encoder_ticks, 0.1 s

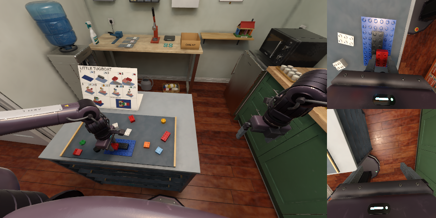R joints -39 125 29 112 -66 19 136, 439 -334 206, 0 0 -100, 0 -100 0, 110. L joints 94 74 -120 117 -66 -10 44, 363 330 57, 0 0 -100, -100 -6 0, 30. Torso joints 811. Base. Camera 133 13 670, 66 10 -75, 16 -99 0
1609,3469,2376,3323,1300,2263,3597,110,3121,2888,683,3375,1296,1930,2543,30,811,0,0,2048

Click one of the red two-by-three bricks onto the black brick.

1609,3470,2377,3323,1300,2264,3597,110,3119,2887,683,3371,1298,1931,2541,0,811,0,0,2048
